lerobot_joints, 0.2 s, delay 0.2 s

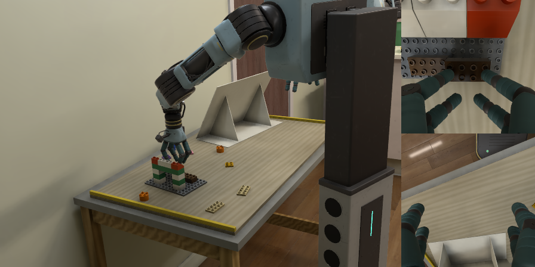R joints 70 82 -84 130 79 -81 -41, 352 -298 1048, 0 0 -100, 0 100 0, 112, tips 19 -66 131, 19 66 131, -19 66 131, -19 -66 131. L joints 49 31 -75 65 -120 69 48, 507 217 835, 0 1 -100, 97 23 0, 35, tips 19 25 131, 19 -26 131, -19 -17 129, -19 16 129. Torso joints 851. Base. Camera -807 1046 1465, 77 -55 -32, -60 -80 -7
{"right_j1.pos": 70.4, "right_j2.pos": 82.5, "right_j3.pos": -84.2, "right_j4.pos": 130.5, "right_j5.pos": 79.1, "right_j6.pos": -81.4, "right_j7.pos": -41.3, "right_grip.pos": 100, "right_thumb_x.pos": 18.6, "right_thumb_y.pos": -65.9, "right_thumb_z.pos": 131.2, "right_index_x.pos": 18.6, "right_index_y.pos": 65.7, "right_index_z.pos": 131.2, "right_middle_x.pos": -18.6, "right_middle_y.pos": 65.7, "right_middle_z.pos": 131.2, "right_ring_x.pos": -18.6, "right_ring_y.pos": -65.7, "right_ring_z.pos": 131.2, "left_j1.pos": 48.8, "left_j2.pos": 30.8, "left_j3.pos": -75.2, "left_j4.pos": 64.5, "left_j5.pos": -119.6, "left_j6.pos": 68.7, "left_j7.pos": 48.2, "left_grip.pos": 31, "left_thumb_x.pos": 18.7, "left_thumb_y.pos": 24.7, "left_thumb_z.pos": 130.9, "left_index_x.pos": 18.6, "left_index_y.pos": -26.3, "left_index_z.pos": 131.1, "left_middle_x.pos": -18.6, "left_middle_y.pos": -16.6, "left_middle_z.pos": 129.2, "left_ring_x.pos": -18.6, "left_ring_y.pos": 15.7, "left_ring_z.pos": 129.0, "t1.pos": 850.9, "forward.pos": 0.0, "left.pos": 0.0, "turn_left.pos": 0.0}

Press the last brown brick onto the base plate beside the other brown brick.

{"right_j1.pos": 70.4, "right_j2.pos": 82.5, "right_j3.pos": -84.2, "right_j4.pos": 130.5, "right_j5.pos": 79.1, "right_j6.pos": -81.4, "right_j7.pos": -41.3, "right_grip.pos": 100, "right_thumb_x.pos": 18.6, "right_thumb_y.pos": -65.8, "right_thumb_z.pos": 131.2, "right_index_x.pos": 18.6, "right_index_y.pos": 65.7, "right_index_z.pos": 131.2, "right_middle_x.pos": -18.6, "right_middle_y.pos": 65.7, "right_middle_z.pos": 131.2, "right_ring_x.pos": -18.6, "right_ring_y.pos": -65.7, "right_ring_z.pos": 131.2, "left_j1.pos": 47.8, "left_j2.pos": 28.7, "left_j3.pos": -75.6, "left_j4.pos": 60.7, "left_j5.pos": -120.0, "left_j6.pos": 66.5, "left_j7.pos": 47.0, "left_grip.pos": 18, "left_thumb_x.pos": 18.7, "left_thumb_y.pos": 18.7, "left_thumb_z.pos": 129.9, "left_index_x.pos": 18.6, "left_index_y.pos": -16.3, "left_index_z.pos": 129.0, "left_middle_x.pos": -18.6, "left_middle_y.pos": -16.4, "left_middle_z.pos": 129.3, "left_ring_x.pos": -18.6, "left_ring_y.pos": 14.5, "left_ring_z.pos": 129.1, "t1.pos": 850.9, "forward.pos": 0.1, "left.pos": -0.1, "turn_left.pos": 0.0}
